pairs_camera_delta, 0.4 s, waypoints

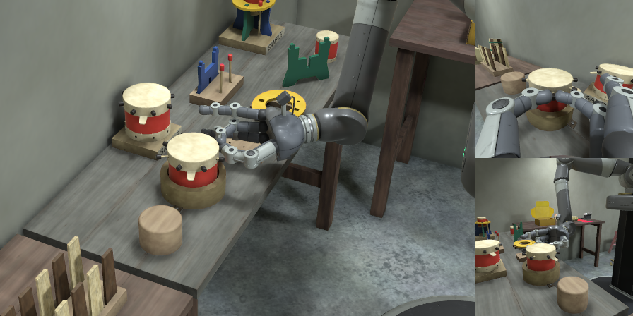R -36 -25 1614, -96 19 -18, -26 -57 78, 4, tips 0 -15 158, 30 94 177, 0 12 160, -30 94 176. Camera 1021, 3 -81 -58

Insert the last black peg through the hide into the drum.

position x=-1 y=+0 z=+0 grip=+3 thumb thumb_x=+0 thumb_y=-2 thumb_z=+0 index index_x=+0 index_y=-1 index_z=+0 middle middle_x=+0 middle_y=+2 middle_z=+0 ring ring_x=+0 ring_y=-1 ring_z=+0
